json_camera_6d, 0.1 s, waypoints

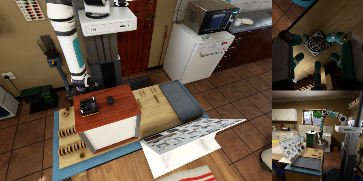R -274 112 824, -4 64 77, 32 74 -60, 75, tips 0 -45 146, 43 -14 146, 27 37 146, -27 37 147, -43 -14 147. Base. Camera 757, 4 -65 -76
{"arm": {"position": [-0.274, 0.112, 0.824], "rotation": [0.948, -0.221, 0.230, 0.317, 0.736, -0.599], "gripper": 0.075, "thumb": [0.000, -0.045, 0.146], "index": [0.043, -0.014, 0.146], "middle": [0.027, 0.037, 0.146], "ring": [-0.027, 0.037, 0.147], "little": [-0.043, -0.014, 0.147]}, "base": [0.000, 0.000, 0.000]}

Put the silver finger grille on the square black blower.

{"arm": {"position": [-0.275, 0.123, 0.839], "rotation": [0.948, -0.220, 0.231, 0.316, 0.734, -0.601], "gripper": 0.075, "thumb": [0.000, -0.046, 0.146], "index": [0.043, -0.014, 0.146], "middle": [0.027, 0.037, 0.146], "ring": [-0.026, 0.036, 0.147], "little": [-0.043, -0.014, 0.146]}, "base": [0.000, 0.000, -0.001]}
